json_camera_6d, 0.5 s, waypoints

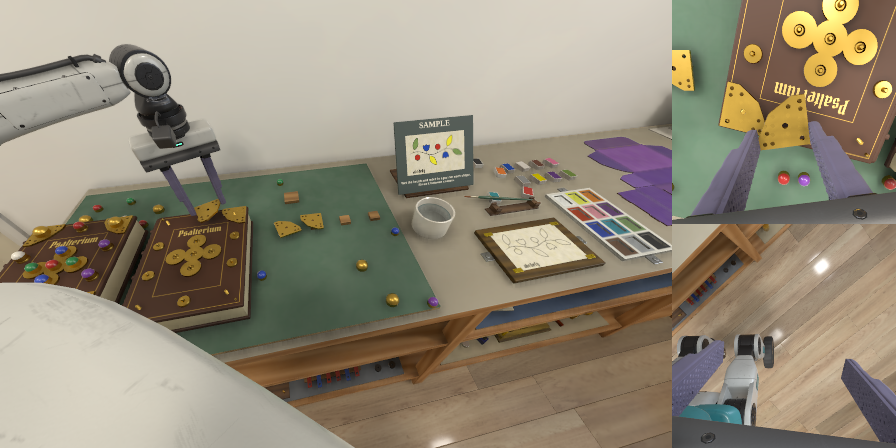R 385 135 129, 0 69 72, 80 44 -42, 128. L -287 -47 564, 0 69 72, -82 42 -39, 53. Base. Head 27 46. Camera 481, 0 -69 -72
{"right": {"position": [0.385, 0.135, 0.129], "rotation": [0.603, -0.574, 0.554, 0.798, 0.436, -0.416], "gripper": 0.128}, "left": {"position": [-0.287, -0.047, 0.564], "rotation": [0.573, 0.591, -0.569, -0.820, 0.416, -0.393], "gripper": 0.053}, "base": [0.000, 0.000, 0.000], "head": [0.473, 0.803]}

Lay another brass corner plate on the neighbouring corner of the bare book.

{"right": {"position": [0.385, 0.134, 0.129], "rotation": [0.603, -0.574, 0.554, 0.798, 0.436, -0.417], "gripper": 0.128}, "left": {"position": [-0.374, -0.031, 0.561], "rotation": [0.209, 0.703, -0.680, -0.978, 0.149, -0.146], "gripper": 0.043}, "base": [0.000, 0.000, 0.000], "head": [0.472, 0.803]}
